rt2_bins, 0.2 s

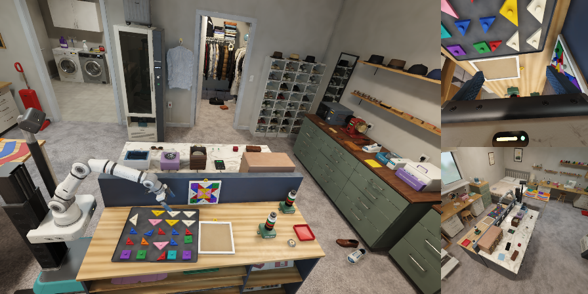R 760 -123 218, 55 -4 -84, 10 99 3, 110. Base. Camera 802 -1061 1255, 20 83 -53, 98 -16 13

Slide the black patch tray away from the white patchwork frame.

0 157 115 105 127 119 128 0 128 128 128
